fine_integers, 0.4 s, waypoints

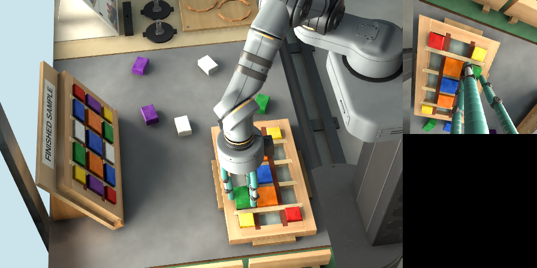R 422 264 52, -8 6 -100, 50 86 2, 48. Base. Camera 590 1051 1351, -5 -60 -80, -99 12 -2
42174,26437,5240,-7962,-29461,-630,4819,0,0,0

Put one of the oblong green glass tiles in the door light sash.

41994,26726,4222,-8173,-30426,-166,4221,5,41,-1
